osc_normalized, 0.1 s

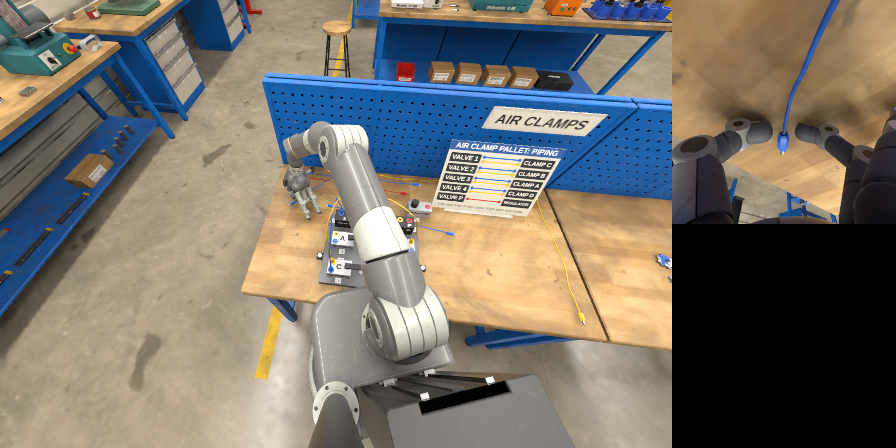R 697 197 4, -14 14 -98, -85 -52 5, 25, tips 0 -25 157, 30 125 157, 0 23 160, -30 125 156. Base. Camera 7 144 890, 51 -10 -85, -19 -98 0

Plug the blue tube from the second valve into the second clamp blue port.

[0.000, 0.000, 0.000, 0.000, 0.000, 0.000, 0.79, 0.000, 0.000, 0.000, 0.000, 0.000, 0.000, 0.000, 0.000, 0.000, 0.000, 0.000, 0.000, 0.000, 0.000, 0.000]
